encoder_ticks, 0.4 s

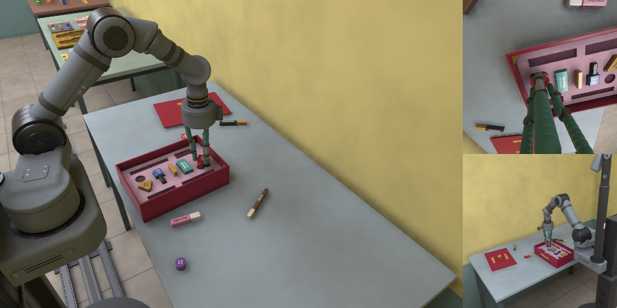R joints -77 80 40 93 -15 54 41, 501 130 86, 0 -1 -100, -84 -54 0, 31. Torso joints 721. Base. Camera 152 -615 755, 41 66 -63, 85 -53 0
1174,2955,2503,3109,1875,2667,2511,31,721,0,0,2048

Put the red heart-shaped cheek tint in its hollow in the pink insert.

1172,2955,2519,3109,1881,2647,2518,26,721,0,0,2048
